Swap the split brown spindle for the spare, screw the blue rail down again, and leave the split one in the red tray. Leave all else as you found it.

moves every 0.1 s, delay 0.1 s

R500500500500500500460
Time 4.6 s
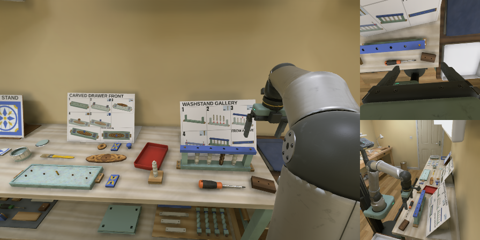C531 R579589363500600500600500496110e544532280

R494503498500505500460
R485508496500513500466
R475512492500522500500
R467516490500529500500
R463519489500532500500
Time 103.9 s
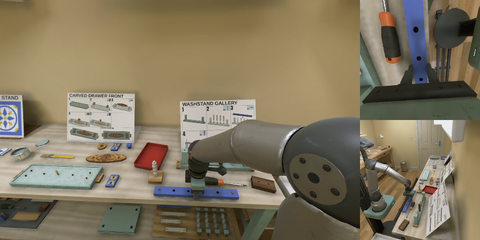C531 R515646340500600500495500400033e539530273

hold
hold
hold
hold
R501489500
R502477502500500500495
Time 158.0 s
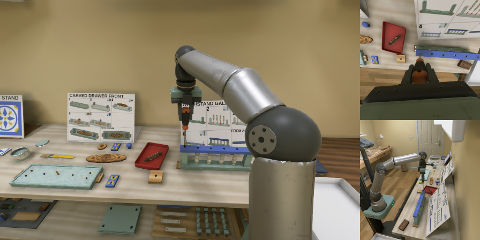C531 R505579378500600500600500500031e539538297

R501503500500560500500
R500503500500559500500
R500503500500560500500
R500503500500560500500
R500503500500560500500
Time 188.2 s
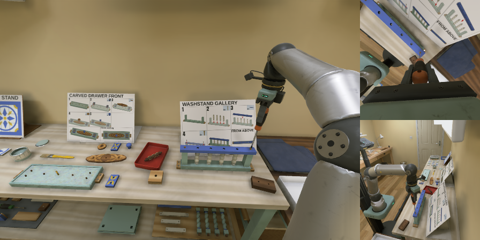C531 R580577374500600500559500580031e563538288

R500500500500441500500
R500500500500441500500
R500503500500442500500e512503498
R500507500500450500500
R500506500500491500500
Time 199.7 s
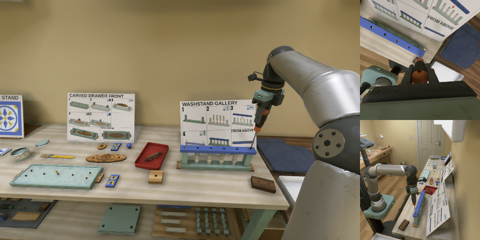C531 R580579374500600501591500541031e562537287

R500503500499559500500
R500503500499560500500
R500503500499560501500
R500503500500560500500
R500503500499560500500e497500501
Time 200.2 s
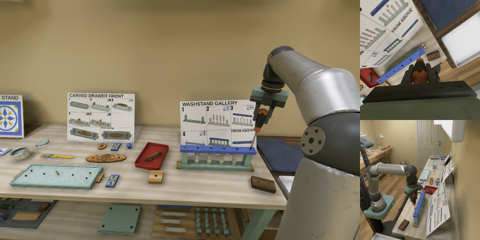C531 R580579374500600501577501436031e558536288

R500503500499559501500
R501503500500559501500
R499503500499560500500
R500503500499560500500
R500503500500560500500
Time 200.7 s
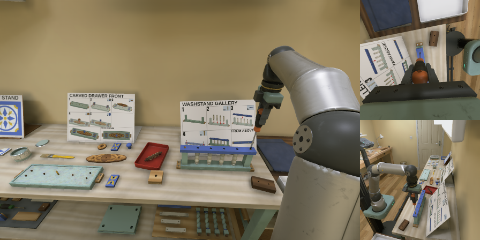C531 R580579374500600500465500406031e554536289

R500503499500560500500
R500503500499556500500
R500503500499535500500
hold
hold
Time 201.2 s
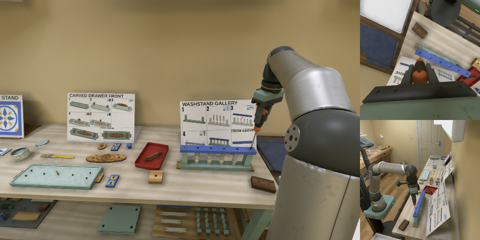C531 R580579374500600501410501456031e552536289

hold
R501499500
R501496500499497500500
R500495500500476500500
R499497500500454500500
R500498500500444500500e508501498
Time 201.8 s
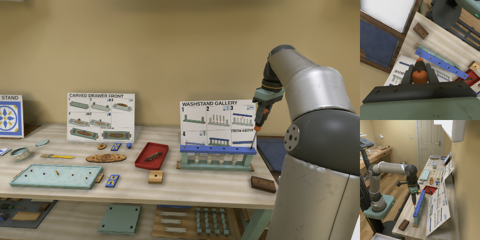C531 R580578374500600500419500442031e552536290

R500499500500442500500
R500500500500442500500
R499500500500441500500
R500500500500441500500
R500500500500442500500
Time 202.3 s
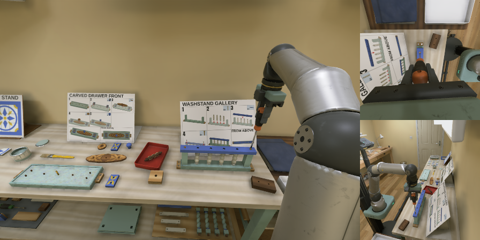C531 R580577374500600500515500401031e556536289

R500500500500442500500
R500499499499442500500
R499499499500442500500e509501498
R500500500500441500500
R501500499500441500500
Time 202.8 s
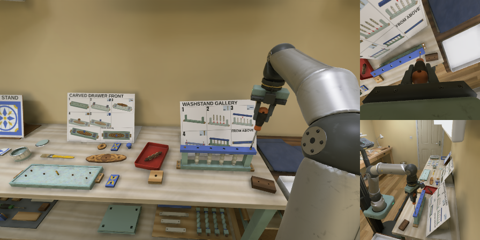C531 R580577374500600500595500470031e559537288

R499501500500442500500
R500500500500442500500
R501500500500442500500
R500500500500442500500
R500500500500441500500
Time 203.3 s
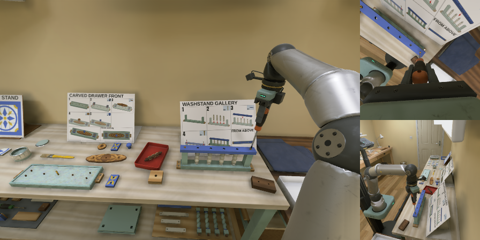C531 R580577374500600500568500573031e563538287

R500500500500441500500e511503498
R501500500500442500500
R501503500500442500500
R500506500500450500500
R500505500500491500500
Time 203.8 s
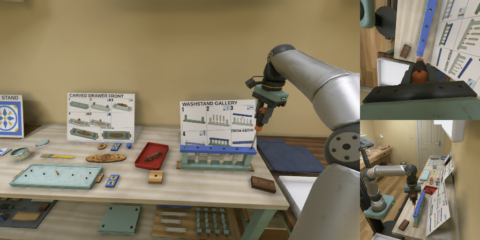C531 R580578374500600500463500593031e568539287

R500504499500536500500
R500503500499556500500
R500503500499559500500
R500503500499559500500
R499503499499559500500e494499501
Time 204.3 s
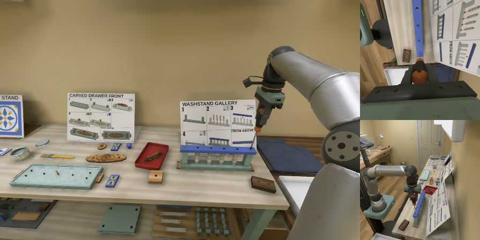C531 R580579374500600501514499599031e565538286

R500503500499560500500
R500503500499560501500
R500503500499560501500
R499503500499560500500
R499503500499560500500
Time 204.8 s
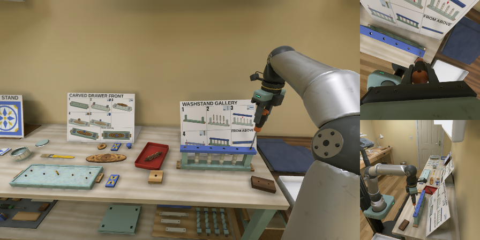C531 R580579374500600501595500531031e561537287

R500503500499559501500
R500503500499559501500
R500503500499560501500
R500503500499560500500
R500503500499559500500e498500501
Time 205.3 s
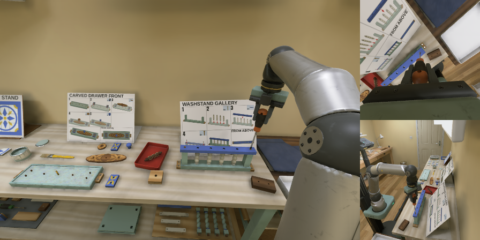C531 R580579374500600501569500427031e557536288

R500503500499560500500
R501503499500560501500
R500503500500559500500
R500503500499559500500
R500503500499560500500
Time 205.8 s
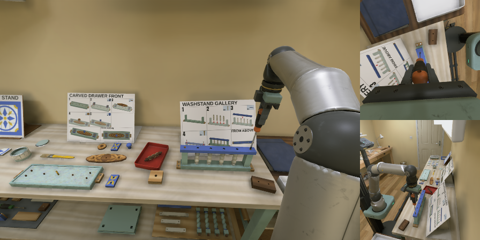C531 R580579374500600501465501406031e554536289

R500503500500556500500
R500503500499535500500
R501503500499513500500
hold
hold
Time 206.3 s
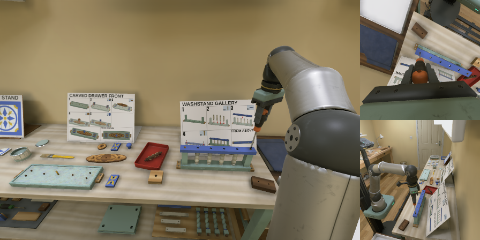C531 R580579374500600500410500456031e552536290

R500499500
R500496500499497500500
R500495500500476500500
R500497500500453500500
R500498500500443500500
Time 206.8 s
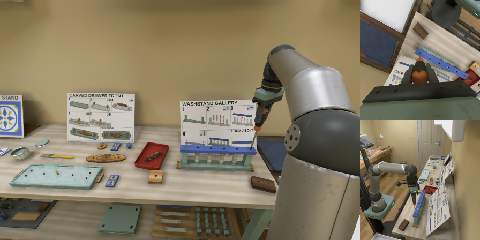C531 R580578374500600500418500442031e553536290

R500499500500442500500
R500500499500442500500e508500497
R499500500500441500500
R500500500500442500500
R499500500500442500500
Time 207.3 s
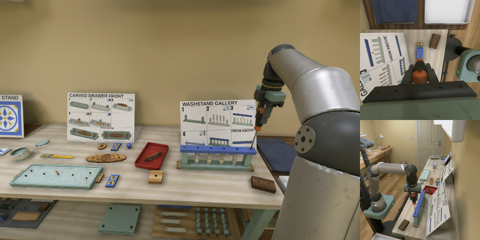C531 R580577374500600500515500401031e556536289

R500500499500442500500
R500500499500442500500
R500500500500441500500
R500499500500441500500
R501499500500442500500e510502499
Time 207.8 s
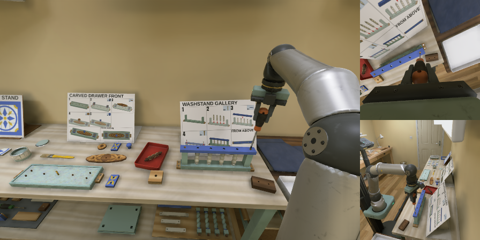C531 R580578374500600500596500471031e558537288

R500500500500442500500
R501501500500442500500
R500500500500441499500
R500499500500441499500
R500500500500442500500
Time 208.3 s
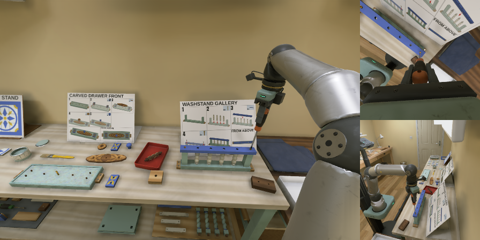C531 R580578374500600500568500573031e563538287

R500500500500442500500e511503499
R500501500500441500500
R500503500500442500500
R500506500500450500500
R501505500500490500500
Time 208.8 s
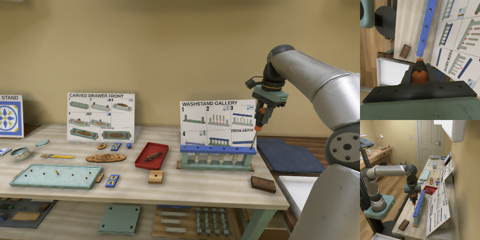C531 R580578374500600500463500593031e568539287

R501504499499534500500
R500503500499553500500
R500503500499557500500
R500503500499557500500
R499503499499557500500
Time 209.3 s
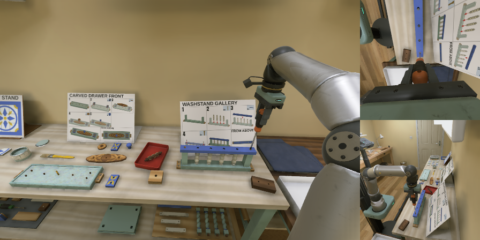C531 R580579374500600501511499599031e565538287

R499503499499558500500
R500503500499558500500e496499502
R500503500499557501500
R500503500499557501500
R499503500499558500500
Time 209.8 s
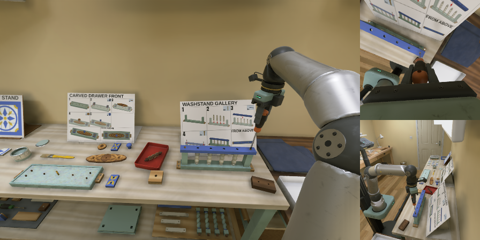C531 R580579374500600501596500527031e560537287

R500503500499558500500
R500503500499557501500
R500503500499557501500
R500503500499557500500
R500503500499557500500
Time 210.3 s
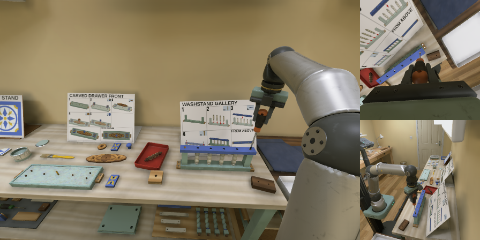C531 R580579374500600501577501436031e557536288

R500503500499558500500
R500503500499554500500
R500503500499534500500
R500503500499513500500
hold
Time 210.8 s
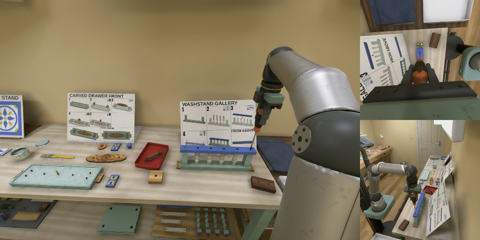C531 R580579374500600501496501400031e554536289

hold
R500497500500502501507e504502501
R500490499e504502501
R499480494e501499499
R497475487500500500500
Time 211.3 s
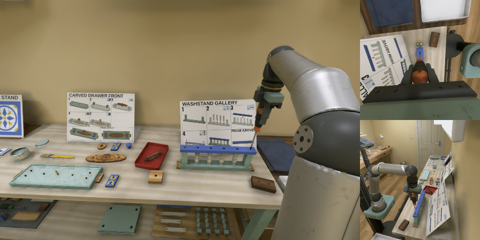C531 R580578374500600500493500400031e555536289

R495488472
R491500458500499499500
R484512453500499496500
R479525460499500493500
R478537472499500491500
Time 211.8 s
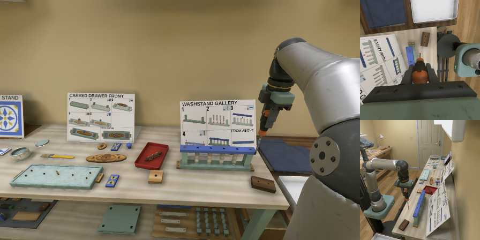C531 R575574358502600501494501400032e547530272

R479545482499499491500
R481549489499499491500
R482547491499500491500
R483540494500500491500
R486532498500499491500
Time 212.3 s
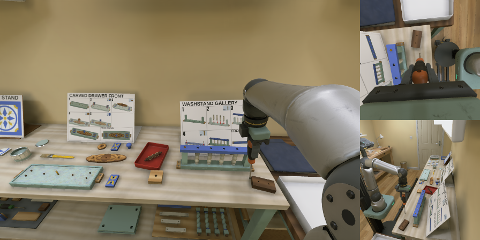C531 R564599347520598499495500400032e538528260

R487527499499499491500
R487524500499500492500
R481518501
R475513501500500501500
R470516501501500505500
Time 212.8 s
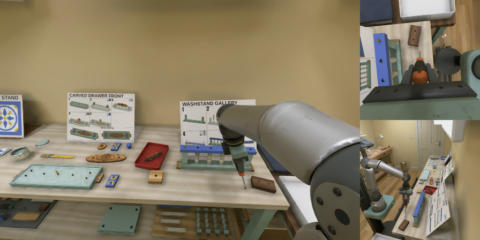C531 R556613347534594498495500400031e537528262

R469521501501500507500
R471525501500500510500
R473528501500500512500
R476531501501500512500
R479533501501500512500
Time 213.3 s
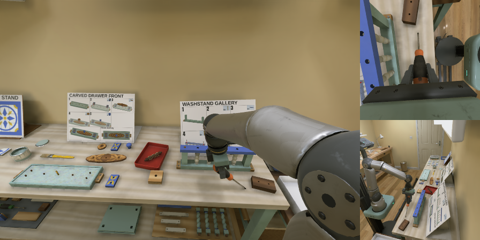C531 R540625347521598499495500400032e538528267

R484532501500500512500
R488530501500500511500
R492526501501500508500
R495522500501500505500
R497516500500500503500
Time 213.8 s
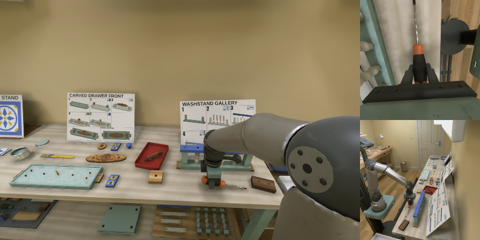C531 R531642348503600500496500400032e541530275

R498511500500500502523
R499505500
hold
hold
hold
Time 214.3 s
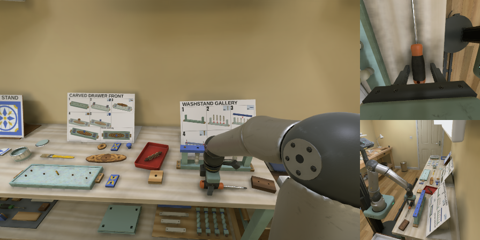C531 R530647348500600500495500400054e542531278

hold
R500489500
R500477500
R500464499
R500455498500500500525
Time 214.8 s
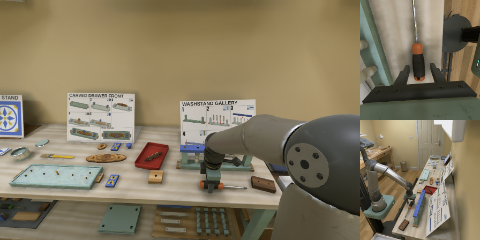C531 R531642348500600500495500400054e541530275

R500449494
R500449491
R500451488
R499454487
R499463489
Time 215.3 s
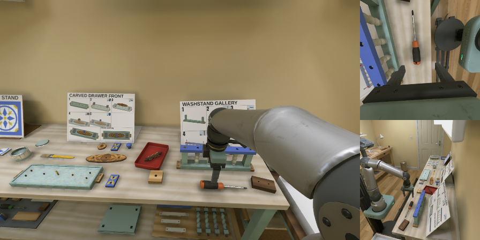C531 R530615344500600501495501400079e535528258

R500474493
R500487497
R500496499
hold
hold
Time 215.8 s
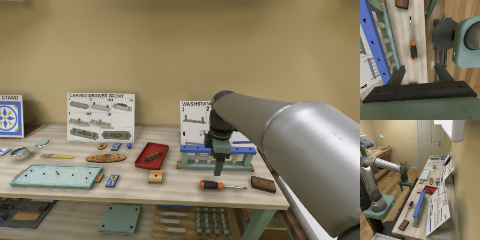C531 R530602340500600500495500400079e533527251

hold
hold
hold
hold
hold
